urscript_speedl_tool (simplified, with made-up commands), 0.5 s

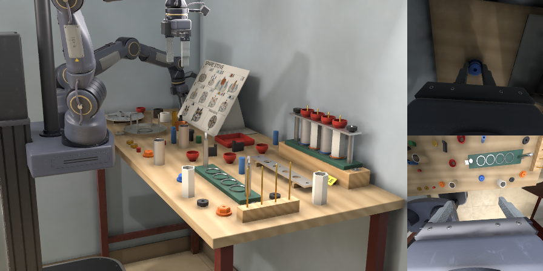R -79 182 1542, 0 100 0, 41 0 -91, 110. L -100 528 2494, 16 99 7, 42 0 -91, 30. Base. Camera 549, 0 26 97, 100 0 0

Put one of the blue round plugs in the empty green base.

right: speedl(in_tool([0.000, 0.000, 0.000, 0.00, 0.00, 0.00]), a=5)
right: rq_move(0)
left: speedl(in_tool([0.003, 0.006, -0.040, 0.00, 0.00, 0.00]), a=5)
left: rq_move(255)
set_base([0.000, 0.000, 0.000])
